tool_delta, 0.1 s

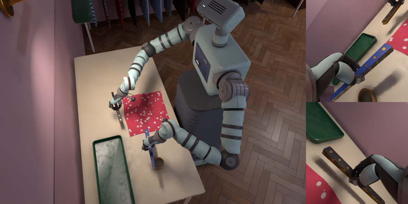R -224 1057 720, -1 100 0, -94 -1 -34, 13, tips 13 24 104, 17 50 106, 3 50 105. L -20 1030 455, 0 100 0, 97 0 24, 13, tips 12 -25 104, 18 -50 105, 3 -51 105. Base. Camera 1133, 0 81 59, 100 0 0

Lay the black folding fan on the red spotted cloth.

R513453502501500502487t502518494i500486495m500495498 L500500500500500500487t502482494i500512495m501506498 B500500500
